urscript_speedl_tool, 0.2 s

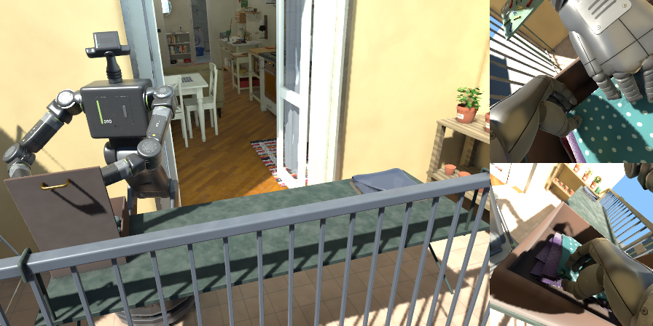R -726 799 1207, 21 98 6, 94 -22 26, 23, tips 15 28 124, 21 67 125, 4 65 125, -13 65 122, -28 66 109. L -690 791 1084, 24 97 7, 93 -25 26, 22, tips 15 -29 124, 21 -65 125, 4 -65 125, -12 -64 122, -28 -66 109. Base. Camera 1623, -2 42 91, 100 4 0

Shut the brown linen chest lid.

speedl(in_tool([-0.001, 0.002, -0.003, 0.07, 0.01, 0.00]), a=5) # right
rq_move(199) # right
set_thumb([0.000, 0.000, 0.000]) # right
set_index([0.000, 0.000, 0.000]) # right
set_middle([0.000, 0.000, 0.000]) # right
set_ring([0.000, 0.000, 0.000]) # right
set_little([0.000, 0.000, 0.000]) # right
speedl(in_tool([0.003, 0.005, -0.002, 0.06, 0.00, -0.01]), a=5) # left
rq_move(198) # left
set_thumb([0.000, 0.000, 0.000]) # left
set_index([0.000, 0.000, 0.000]) # left
set_middle([0.000, 0.000, 0.000]) # left
set_ring([0.000, 0.000, 0.000]) # left
set_little([0.000, 0.000, 0.000]) # left
set_base([0.000, 0.000, 0.00])
